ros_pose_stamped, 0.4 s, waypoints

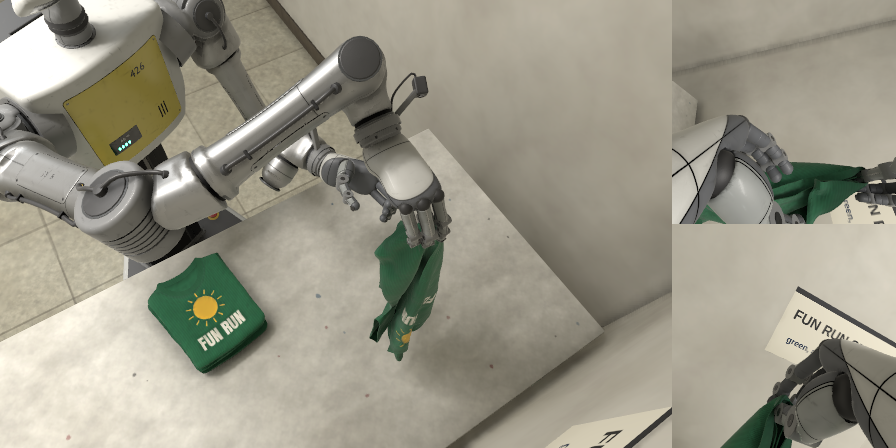R 758 40 554, 45 -9 -89, 74 -52 43, 0, tips 20 55 130, 28 64 137, 5 56 134, -11 53 132. L 641 89 441, 65 -67 36, -75 -62 23, 43, tips 14 -21 134, 25 -80 135, 6 -80 135, -11 -81 131. Base. Camera 817 -301 1165, -25 39 -89, 81 58 3
right_pose: {position: {x: 0.7583, y: 0.0401, z: 0.5539}, orientation: {x: 0.852, y: 0.468, z: 0.178, w: 0.153}}
right_gripper: {position: 0.0000}
right_thumb: {thumb_x: 0.0196, thumb_y: 0.0545, thumb_z: 0.1296}
right_index: {index_x: 0.0283, index_y: 0.0636, index_z: 0.1367}
right_middle: {middle_x: 0.0047, middle_y: 0.0564, middle_z: 0.1343}
right_ring: {ring_x: -0.0111, ring_y: 0.0526, ring_z: 0.1315}
left_pose: {position: {x: 0.6408, y: 0.0886, z: 0.4408}, orientation: {x: 0.546, y: -0.154, z: 0.714, w: 0.410}}
left_gripper: {position: 0.0428}
left_thumb: {thumb_x: 0.0138, thumb_y: -0.0212, thumb_z: 0.1339}
left_index: {index_x: 0.0247, index_y: -0.0799, index_z: 0.1351}
left_middle: {middle_x: 0.0065, middle_y: -0.0804, middle_z: 0.1351}
left_ring: {ring_x: -0.0109, ring_y: -0.0813, ring_z: 0.1312}
base: {forward: 0.0000, left: 0.0000, turn_left: 0.000}

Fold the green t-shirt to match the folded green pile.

right_pose: {position: {x: 0.7581, y: 0.0396, z: 0.5541}, orientation: {x: 0.852, y: 0.468, z: 0.178, w: 0.153}}
right_thumb: {thumb_x: 0.0226, thumb_y: 0.0806, thumb_z: 0.1135}
right_index: {index_x: 0.0198, index_y: 0.0358, index_z: 0.1231}
right_middle: {middle_x: 0.0056, middle_y: 0.0472, middle_z: 0.1291}
right_ring: {ring_x: -0.0111, ring_y: 0.0525, ring_z: 0.1315}
left_pose: {position: {x: 0.6519, y: 0.0813, z: 0.4464}, orientation: {x: 0.503, y: -0.103, z: 0.703, w: 0.493}}
left_gripper: {position: 0.0426}
left_thumb: {thumb_x: 0.0139, thumb_y: -0.0210, thumb_z: 0.1339}
left_index: {index_x: 0.0247, index_y: -0.0801, index_z: 0.1347}
left_middle: {middle_x: 0.0065, middle_y: -0.0807, middle_z: 0.1352}
left_ring: {ring_x: -0.0110, ring_y: -0.0812, ring_z: 0.1312}
